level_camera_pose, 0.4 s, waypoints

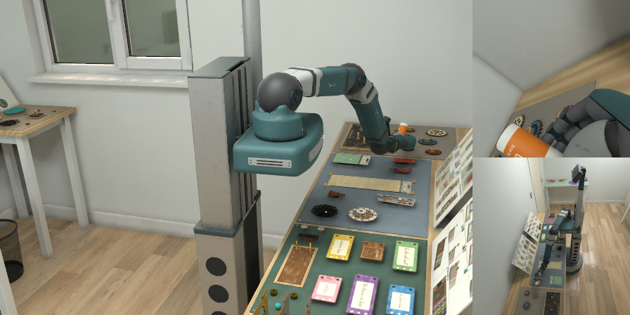R 601 710 1891, 10 13 99, 95 28 -13, 24, tips 16 27 124, 21 67 125, 4 65 125. Base. Camera 807, -2 37 93, 100 6 0
R650677723510513599595528487024t500500500i500500500m500500500 B500500500

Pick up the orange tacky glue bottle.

R654683721512513598595528485009t501515496i500491498m500494497
